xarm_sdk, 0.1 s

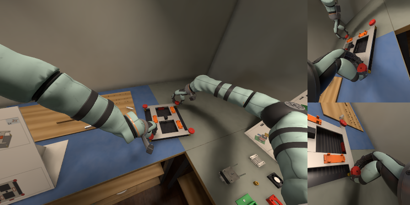R 641 -288 48, -1 -1 -100, 78 63 -2, 24, tips 12 21 104, 21 56 105, 5 58 105. L 436 -74 50, 0 0 -100, -71 71 0, 24, tips 14 -22 104, 20 -59 105, 5 -59 105. Base. Head -12 30. Camera 192 -21 482, 72 -18 -67, -20 -98 4
right.set_servo_cartesian([641.0, -288.1, 48.4, -179.1, 0.3, 129.1])
right.set_gripper_position(249)
right.move_thumb(12.5, 20.6, 103.9)
right.move_index(20.7, 56.1, 105.3)
right.move_middle(4.7, 57.5, 104.8)
left.set_servo_cartesian([436.5, -74.4, 50.5, 180.0, 0.2, -135.0])
left.set_gripper_position(254)
left.move_thumb(13.5, -22.0, 103.9)
left.move_index(20.0, -58.6, 105.3)
left.move_middle(5.2, -58.7, 104.9)
base.move(0.0, 0.0, 0.0)
head.move(-12.1, 30.0)

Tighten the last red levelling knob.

right.set_servo_cartesian([640.9, -287.4, 49.6, -179.7, 0.2, 104.1])
right.set_gripper_position(93)
right.move_thumb(14.1, 33.5, 101.1)
right.move_index(19.3, 49.7, 103.6)
right.move_middle(4.7, 51.5, 102.8)
left.set_servo_cartesian([437.1, -72.9, 51.0, 179.9, 0.2, -160.5])
left.set_gripper_position(96)
left.move_thumb(13.6, -35.8, 100.9)
left.move_index(18.9, -49.8, 103.4)
left.move_middle(5.2, -50.7, 102.9)
